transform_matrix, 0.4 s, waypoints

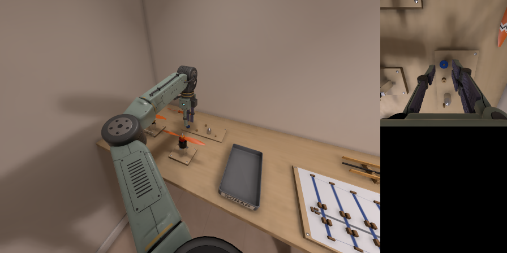R 783 222 61, 0 0 -100, 99 -15 0, 37. Base. Head 18 37. Camera 238 27 462, 75 25 -61, 32 -95 0
matrix: 0.150 0.989 0.001 0.783 0.989 -0.150 -0.004 0.222 -0.004 0.001 -1.000 0.061; gripper: 0.037
base: 0.000 0.000 0.000
head: 0.322 0.652

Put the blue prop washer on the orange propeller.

matrix: 0.150 0.989 -0.001 0.783 0.989 -0.150 -0.003 0.222 -0.003 -0.001 -1.000 0.035
base: -0.001 0.000 0.000
head: 0.325 0.643
